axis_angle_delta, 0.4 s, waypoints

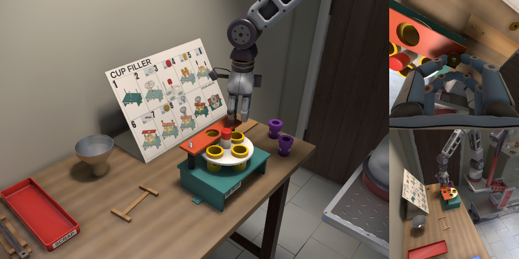R 706 142 159, 0 0 -100, 47 -88 1, 18, tips 18 -17 146, 18 18 146, -18 5 142, -18 -5 142. Base. Camera 236 836 657, 57 -61 -55, -74 -68 -1

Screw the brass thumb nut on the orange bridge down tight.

position: -0.2 1.4 0.0; rotation: 0.00 0.00 -1.00 45.5; gripper: 0.3; thumb: 0.1 2.8 -1.4; index: 0.0 -3.8 -2.2; middle: 0.0 -2.4 -1.5; ring: 0.0 2.4 -1.5
